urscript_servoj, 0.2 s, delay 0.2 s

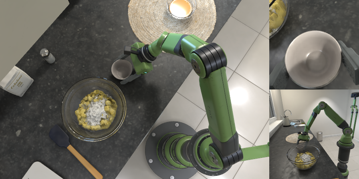R joints -17 41 108 54 60 25, 356 287 24, -12 73 -67, 99 16 0, 80. Camera 50 273 966, 23 -3 -97, -16 -99 0
servoj([-0.2907, 0.7214, 1.8792, 0.9416, 1.0452, 0.4340])
rq_move(60)

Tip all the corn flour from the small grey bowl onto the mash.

servoj([-0.2886, 0.7211, 1.8805, 0.9402, 1.0466, 0.4319])
rq_move(4)
